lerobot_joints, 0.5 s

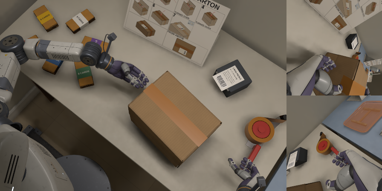R joints 101 70 -116 78 -56 35 -123, 648 -419 123, 27 81 -52, 71 -53 -47, 55, tips 15 12 125, 21 81 125, 4 81 125, -12 82 122, -28 85 109. L joints 53 50 -57 109 83 -39 122, 567 50 169, 9 -100 1, -60 -4 80, 55, tips 15 -12 124, 21 -82 125, 4 -82 125, -12 -83 122, -27 -84 109. Torso joints 624. Base. Camera 273 -303 1317, 22 25 -94, 76 -65 0
{"right_j1.pos": 100.7, "right_j2.pos": 70.1, "right_j3.pos": -115.8, "right_j4.pos": 78.0, "right_j5.pos": -56.1, "right_j6.pos": 34.5, "right_j7.pos": -122.9, "right_grip.pos": 57, "right_thumb_x.pos": 15.2, "right_thumb_y.pos": 11.8, "right_thumb_z.pos": 124.5, "right_index_x.pos": 21.3, "right_index_y.pos": 81.4, "right_index_z.pos": 125.4, "right_middle_x.pos": 4.3, "right_middle_y.pos": 81.3, "right_middle_z.pos": 124.9, "right_ring_x.pos": -12.5, "right_ring_y.pos": 82.5, "right_ring_z.pos": 121.7, "right_little_x.pos": -27.5, "right_little_y.pos": 84.5, "right_little_z.pos": 109.0, "left_j1.pos": 52.9, "left_j2.pos": 49.5, "left_j3.pos": -57.1, "left_j4.pos": 109.4, "left_j5.pos": 82.6, "left_j6.pos": -39.5, "left_j7.pos": 121.9, "left_grip.pos": 57, "left_thumb_x.pos": 14.9, "left_thumb_y.pos": -11.9, "left_thumb_z.pos": 124.4, "left_index_x.pos": 21.0, "left_index_y.pos": -81.6, "left_index_z.pos": 125.5, "left_middle_x.pos": 4.5, "left_middle_y.pos": -82.0, "left_middle_z.pos": 124.8, "left_ring_x.pos": -12.3, "left_ring_y.pos": -82.7, "left_ring_z.pos": 121.8, "left_little_x.pos": -27.4, "left_little_y.pos": -84.4, "left_little_z.pos": 109.0, "t1.pos": 624.4, "forward.pos": 0.0, "left.pos": 0.0, "turn_left.pos": 0.0}

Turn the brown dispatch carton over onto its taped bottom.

{"right_j1.pos": 83.5, "right_j2.pos": 75.0, "right_j3.pos": -99.8, "right_j4.pos": 77.4, "right_j5.pos": -16.0, "right_j6.pos": 50.1, "right_j7.pos": -154.1, "right_grip.pos": 57, "right_thumb_x.pos": 15.4, "right_thumb_y.pos": 11.9, "right_thumb_z.pos": 124.5, "right_index_x.pos": 21.3, "right_index_y.pos": 81.5, "right_index_z.pos": 125.5, "right_middle_x.pos": 4.3, "right_middle_y.pos": 81.4, "right_middle_z.pos": 124.9, "right_ring_x.pos": -12.5, "right_ring_y.pos": 82.6, "right_ring_z.pos": 121.7, "right_little_x.pos": -27.5, "right_little_y.pos": 84.6, "right_little_z.pos": 109.0, "left_j1.pos": 52.9, "left_j2.pos": 49.5, "left_j3.pos": -57.1, "left_j4.pos": 109.5, "left_j5.pos": 82.5, "left_j6.pos": -39.4, "left_j7.pos": 122.1, "left_grip.pos": 57, "left_thumb_x.pos": 15.1, "left_thumb_y.pos": -12.1, "left_thumb_z.pos": 124.3, "left_index_x.pos": 21.0, "left_index_y.pos": -81.4, "left_index_z.pos": 125.2, "left_middle_x.pos": 4.5, "left_middle_y.pos": -82.0, "left_middle_z.pos": 124.8, "left_ring_x.pos": -12.3, "left_ring_y.pos": -82.6, "left_ring_z.pos": 121.8, "left_little_x.pos": -27.4, "left_little_y.pos": -84.4, "left_little_z.pos": 108.9, "t1.pos": 624.5, "forward.pos": 0.0, "left.pos": -0.1, "turn_left.pos": 0.0}
